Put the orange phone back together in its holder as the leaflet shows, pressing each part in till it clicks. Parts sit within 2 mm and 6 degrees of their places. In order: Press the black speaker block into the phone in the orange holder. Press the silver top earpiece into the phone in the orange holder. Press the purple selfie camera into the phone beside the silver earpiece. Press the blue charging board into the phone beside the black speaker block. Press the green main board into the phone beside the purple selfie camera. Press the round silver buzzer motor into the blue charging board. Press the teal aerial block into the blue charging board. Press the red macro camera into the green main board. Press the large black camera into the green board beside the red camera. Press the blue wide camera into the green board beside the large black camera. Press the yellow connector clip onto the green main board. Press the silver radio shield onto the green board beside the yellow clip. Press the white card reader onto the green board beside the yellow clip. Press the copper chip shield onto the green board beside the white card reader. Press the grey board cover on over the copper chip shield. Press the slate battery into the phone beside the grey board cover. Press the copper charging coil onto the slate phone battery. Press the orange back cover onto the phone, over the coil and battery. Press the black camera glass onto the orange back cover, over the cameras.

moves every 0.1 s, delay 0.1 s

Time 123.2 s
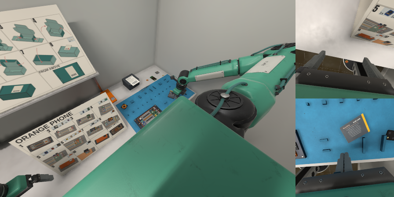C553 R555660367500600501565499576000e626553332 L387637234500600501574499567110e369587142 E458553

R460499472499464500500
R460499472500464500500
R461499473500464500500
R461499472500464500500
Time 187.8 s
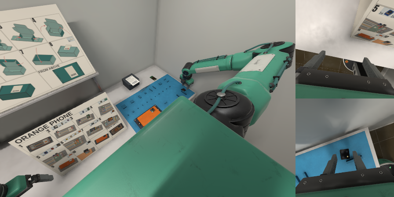C553 R584663402522597512549500413045e622554338 L387637234500600501574499567110e369587142 E458553

hold
hold
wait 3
R499498499
hold
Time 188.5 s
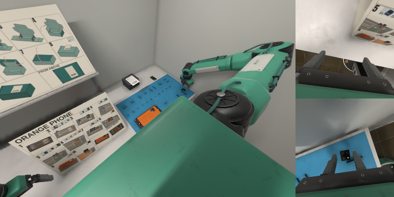C553 R585663402522597512548500412045e622555338 L387637234500600501574499567110e369587142 E458553

hold
hold
R500506499
R499512499
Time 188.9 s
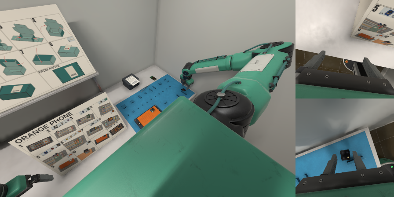C553 R585663402522597513548500412045e622555338 L387637234500600501574499567110e369587142 E458553

R499514499
R501512499
R501510498
R500508499
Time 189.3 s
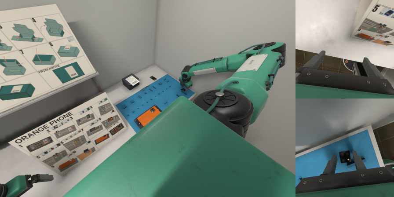C553 R585669402522597512548500412045e620556341 L387637234500600501574499567110e370587142 E458553

R500504499
hold
hold
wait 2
R500500500500500500460
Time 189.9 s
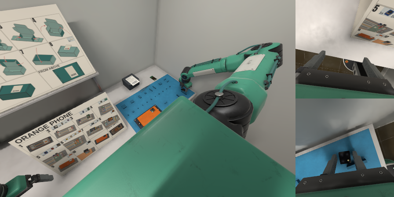C553 R584671402522597512548500412045e619557342 L387637234500600501574499567110e369587142 E458553

R500500500500500500460
R500499499500500500463
hold
R501497499
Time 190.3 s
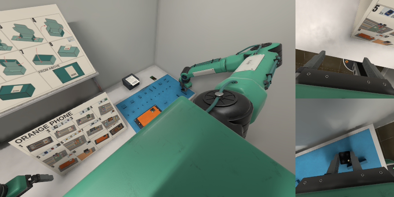C553 R584672402522597512548500412031e618557342 L387637234500600501574499567110e369587142 E458553

R500491499
R498483498
R490476491
R479474483500499500500
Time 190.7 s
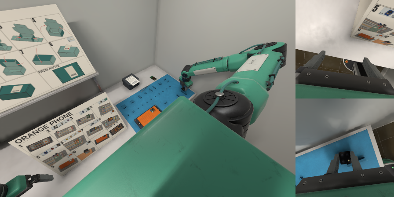C553 R584667401522597512548500412031e620556340 L387637234500600500574499567110e369587142 E458553

R467481474500497500500
R459490467500497500500
R455496465500497500500
R454498465499496500500
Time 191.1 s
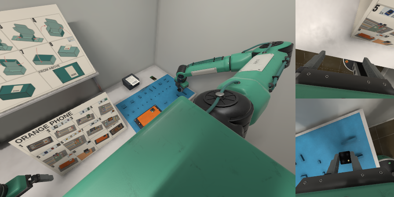C553 R568660390522597514551501414031e621555339 L387637234500600501574499567110e369587142 E458553

R454499464499496500500
R455499464500497500500
R455499464500497500500
R455499464500496500500e475513523 Le500501500
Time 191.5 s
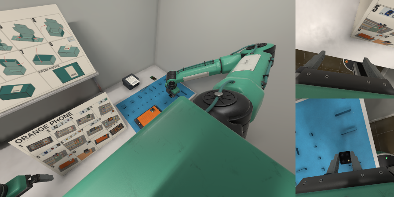C553 R548659374522597515556500417031e616559345 L387637234500600501574499567110e370587142 E458553

R455499464500496500500e469513526
R455498465500496500500
R456499464499497500500
R457499465500497500500
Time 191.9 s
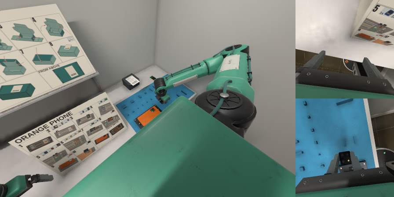C553 R528659358521596516561500420031e603565356 L387637234500600501574499567110e370587142 E458553

R463501470500497500500
R471502476500497500500
R481505484
R490508491e484506506
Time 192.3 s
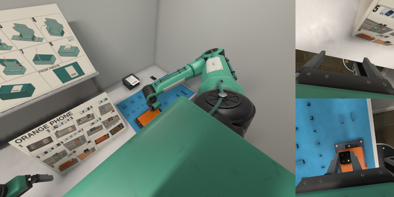C553 R512660346520596517564500423031e584575365 L387637234501600501574499567110e370587142 E458553

R496505496
hold
hold
hold
hold
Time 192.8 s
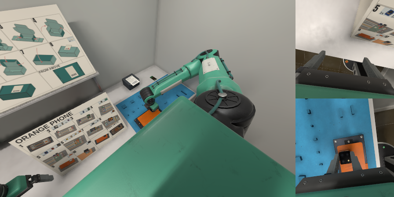C553 R511662345520596517564500423031e582576366 L387637234501600501574499567110e370587142 E458553

hold
R502500500
hold
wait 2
R501503499501499501500
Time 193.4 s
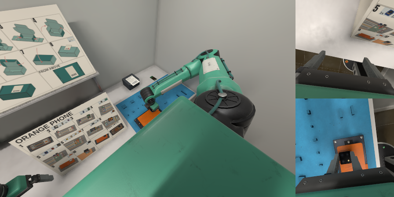C553 R511662345520596517564500423031e582576366 L387637234501600501574499567110e370587142 E458553

R501506500501498501500
R501506500
R500505500
hold
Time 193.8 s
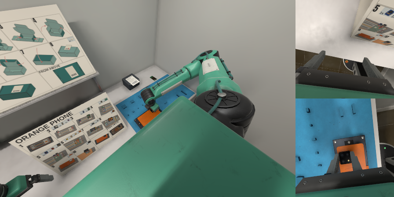C553 R511665345519597518565501424031e582577366 L387637234501600501574499567110e370587142 E458553

R501500499500500500510
R501499499500500500506
hold
hold
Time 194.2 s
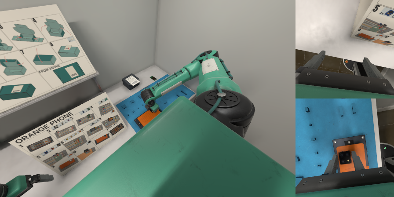C553 R511665345519597518565501424037e582577366 L387637234501600501574499567110e370587142 E458553

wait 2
R501497499
R501494499
R501495500
R500498500500500501462
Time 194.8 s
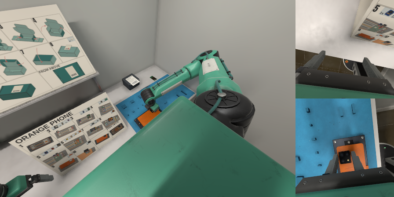C553 R511664345519596518565501424037e582577366 L387637234501600501574499567110e370587142 E458553

R500499499498500503500
R499500498495500506500
R498500497492500509500
R498500497490500511500
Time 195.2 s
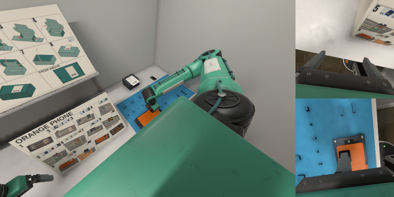C553 R511664345513598513565501424000e587574364 L387637234501600501574499567110e370587142 E458553

R499500498490500510500
R499499499493500508500
hold
R500500499499500501500
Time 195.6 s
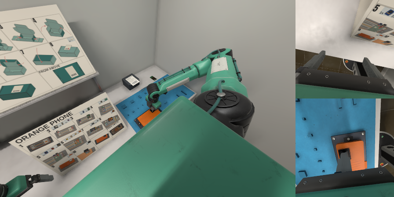C553 R510664345500600501565501424000e594572361 L387637234500600501574499567110e370587142 E458553

R500502499
R501504499
R501506499
R501506499
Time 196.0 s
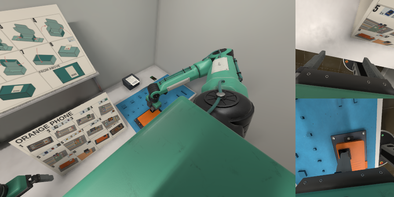C553 R510665344500600500565500424000e594572361 L387637234501600501574499567110e370587142 E458553

R501507499
R501510499
hold
hold
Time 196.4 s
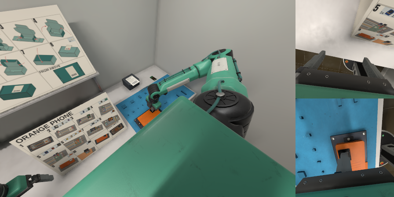C553 R510666345500600501565501424000e593573361 L387637234500600501574499567110e370587143 E458553

R501500499
R501490499
R500471499
R501457499500500500540e510483497
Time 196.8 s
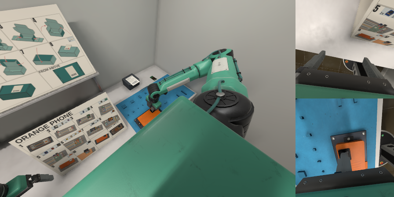C553 R510664344500600500565500424000e594572360 L387637234501600500574499567110e370587142 E458553

R501455498500500500540e509483497
R501459499500500500540e507485497
R500469500500500500538e506489498
R501480500e503495498
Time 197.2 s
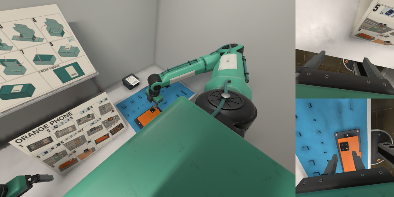C553 R510643344500600500565501424061e599564359 L387637234501600501574499567110e370587142 E458553

R501490499
hold
hold
hold
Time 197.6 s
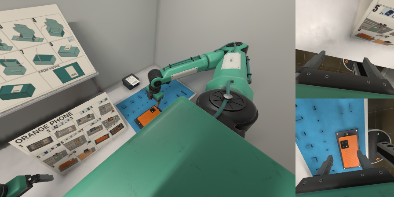C553 R510640344500600500565500424070e600563358 L387637234501600501574499567110e370587142 E458553

hold
hold
hold
hold
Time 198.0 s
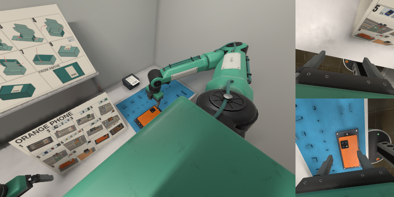C553 R510640344500600500565500424070e600563358 L387637234501600501574499567110e370587142 E458553

hold
hold
hold
hold
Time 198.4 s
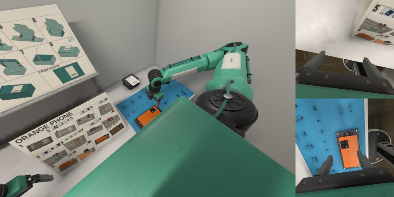C553 R510640344500600500565500424070e600563358 L387637234501600501574499567110e370587142 E458553

done
